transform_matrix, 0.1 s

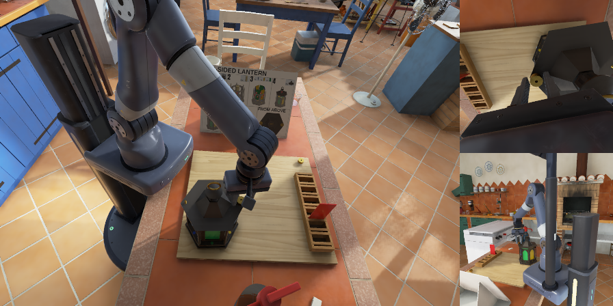R 452 -38 190, -3 -1 -100, -79 -61 3, 31. Base. Camera 521 -353 748, -24 61 -75, 89 45 8
matrix: 0.614 -0.789 -0.029 0.452 -0.790 -0.614 -0.010 -0.038 -0.009 0.029 -1.000 0.190; gripper: 0.031
base: 0.000 0.000 0.000

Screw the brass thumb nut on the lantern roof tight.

matrix: 0.614 -0.789 -0.029 0.453 -0.789 -0.614 -0.011 -0.038 -0.009 0.030 -1.000 0.189; gripper: 0.000
